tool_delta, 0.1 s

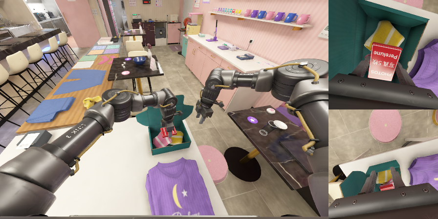R 224 536 449, -5 100 -1, 18 0 -98, 40. L 29 630 426, 5 100 1, 21 0 -98, 70. Base. Head 0 45. Camera 758, 0 71 71, 100 0 0

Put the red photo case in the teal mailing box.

R499500500 L499500500500500500497 B500500500 E500500
